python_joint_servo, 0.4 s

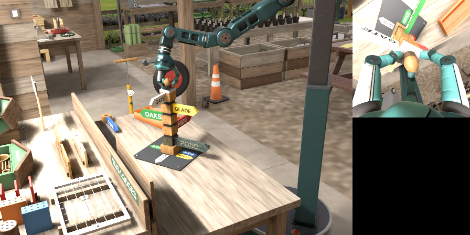R joints -31 53 52 18 -84 132, 573 305 379, 2 -22 -97, -18 -96 21, 46, tips 0 -32 153, 27 16 152, -26 15 152. Torso joints 825. Base. Camera -121 1880 892, 36 -86 -38, -93 -37 -5
arm.servo_j([-0.545, 0.927, 0.914, 0.321, -1.474, 2.301])
arm.gripper.move(0.046)
arm.move_thumb(0.000, -0.032, 0.153)
arm.move_index(0.027, 0.016, 0.152)
arm.move_middle(-0.026, 0.015, 0.152)
torso.move(0.825)
base.move(0.000, 0.000, 0.000)

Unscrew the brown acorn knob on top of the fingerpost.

arm.servo_j([-0.575, 0.940, 0.885, 0.028, -1.338, 2.937])
arm.move_index(0.028, 0.015, 0.152)
arm.move_middle(-0.027, 0.015, 0.152)
